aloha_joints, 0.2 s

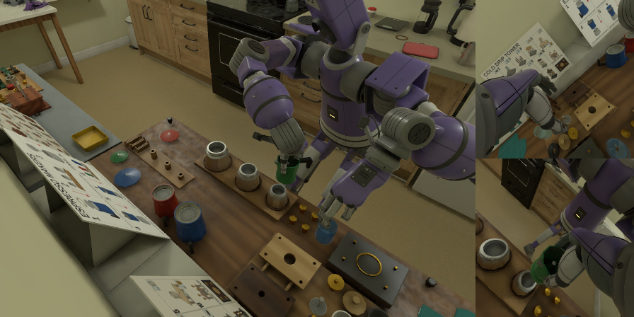R joints 134 -9 -109 75 -39 98 51, 361 93 193, 0 0 -100, -91 -42 0, 59, tips 15 11 124, 24 84 125, 7 85 125, -11 43 56. L joints 90 81 -36 120 78 -86 35, 460 340 303, 0 -1 -100, -100 0 0, 75, tips 15 -2 124, 24 -92 126, 6 -91 125, -10 -41 66. Torso joints 416. Base. Camera 865 512 832, -42 -58 -70, -81 59 0
[1.569, 1.411, -0.622, 2.093, 1.365, -1.492, 0.614, 0.78, 0.015, -0.002, 0.124, 0.024, -0.092, 0.126, 0.006, -0.091, 0.125, -0.010, -0.041, 0.066, 2.338, -0.156, -1.910, 1.301, -0.673, 1.704, 0.882, 0.61, 0.015, 0.011, 0.124, 0.024, 0.084, 0.125, 0.007, 0.085, 0.125, -0.011, 0.043, 0.056, 0.416, 0.000, 0.000, 0.000]

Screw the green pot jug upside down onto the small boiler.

[1.569, 1.411, -0.622, 2.093, 1.365, -1.493, 0.614, 0.77, 0.015, -0.001, 0.124, 0.024, -0.091, 0.126, 0.006, -0.091, 0.125, -0.010, -0.041, 0.065, 2.335, -0.159, -1.911, 1.288, -0.675, 1.710, 0.876, 0.46, 0.018, 0.057, 0.111, 0.022, 0.059, 0.121, 0.006, 0.061, 0.119, -0.011, 0.043, 0.055, 0.416, 0.000, 0.000, 0.000]
